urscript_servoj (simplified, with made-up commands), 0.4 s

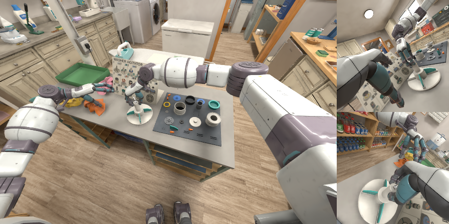R joints 91 20 -93 84 93 -47 -26, 687 152 132, 0 -1 -100, 10 99 0, 26, tips 22 37 152, 34 83 154, 9 84 154. L joints 40 46 -14 79 117 -69 -75, 718 345 174, 22 -55 -80, -31 74 -60, 119, tips 21 14 152, 30 -130 154, 6 -130 154. Torso joints 532. Base. Head -6 52. Camera 149 -8 701, 61 -7 -79, -11 -99 0
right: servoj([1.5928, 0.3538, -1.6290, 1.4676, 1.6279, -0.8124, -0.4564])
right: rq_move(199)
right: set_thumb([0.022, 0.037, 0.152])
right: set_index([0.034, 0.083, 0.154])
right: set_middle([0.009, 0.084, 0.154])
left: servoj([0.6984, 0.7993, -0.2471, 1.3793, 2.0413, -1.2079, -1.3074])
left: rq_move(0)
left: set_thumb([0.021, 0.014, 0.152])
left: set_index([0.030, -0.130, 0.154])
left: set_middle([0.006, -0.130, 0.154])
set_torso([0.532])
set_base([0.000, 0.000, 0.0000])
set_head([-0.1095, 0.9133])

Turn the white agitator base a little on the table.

right: servoj([1.6325, 0.3848, -1.7038, 1.6169, 1.1736, -0.7516, 0.3227])
right: rq_move(231)
right: set_thumb([0.024, 0.063, 0.143])
right: set_index([0.032, 0.069, 0.150])
right: set_middle([0.008, 0.071, 0.149])
left: servoj([0.6950, 0.7993, -0.2471, 1.3795, 2.0411, -1.2072, -1.3085])
set_base([0.000, 0.000, -0.0003])
